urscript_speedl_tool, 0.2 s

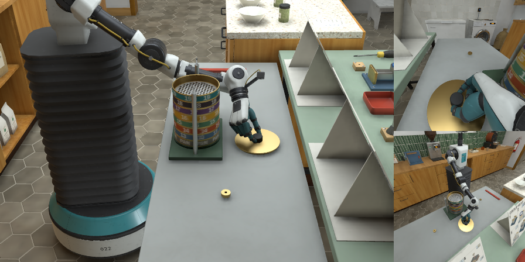R 183 852 1299, 50 82 -26, -45 0 -89, 17, tips 15 24 124, 15 69 125, 6 44 69, -10 40 61, -21 40 55. Base. Camera 878, -1 54 84, 100 2 0

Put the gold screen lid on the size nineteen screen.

speedl(in_tool([0.000, 0.000, 0.000, 0.00, 0.00, 0.00]), a=5)
rq_move(250)
set_thumb([-0.005, -0.002, -0.001])
set_index([0.000, 0.000, 0.000])
set_middle([0.000, 0.000, -0.015])
set_ring([0.000, 0.000, -0.010])
set_little([-0.003, -0.001, -0.008])
set_base([0.000, 0.000, 0.00])
